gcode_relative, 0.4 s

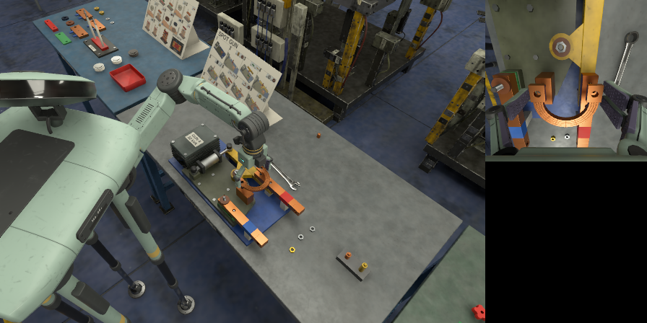R 389 -427 110, 0 -1 -100, 84 -54 0, 114. Base. Camera -237 -572 1005, 60 17 -79, 28 -96 0

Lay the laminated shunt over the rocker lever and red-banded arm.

G91 G1 X0.3 Y-0.2 Z-5.1 A0.0 B0.0 C0.0 S101.9
